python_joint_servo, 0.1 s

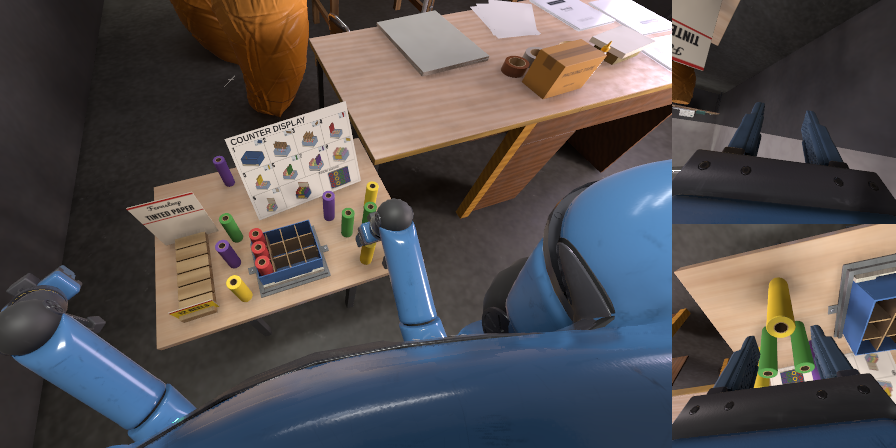R joints 6 -10 125 2 -98 -4, 421 -246 1032, 29 0 -96, 2 100 0, 63. L joints 32 -3 133 0 -78 0, 475 458 1189, 68 41 -60, -52 86 0, 47. Torso joints 845. Base. Camera 94 -22 1755, 48 -17 -86, -34 -94 0
right.servo_j([0.108, -0.176, 2.183, 0.029, -1.710, -0.077])
right.gripper.move(0.063)
left.servo_j([0.555, -0.046, 2.328, 0.008, -1.357, -0.008])
left.gripper.move(0.047)
torso.move(0.845)
base.move(0.000, 0.000, 0.000)

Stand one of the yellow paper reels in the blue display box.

right.servo_j([0.111, -0.185, 2.143, 0.029, -1.662, -0.080])
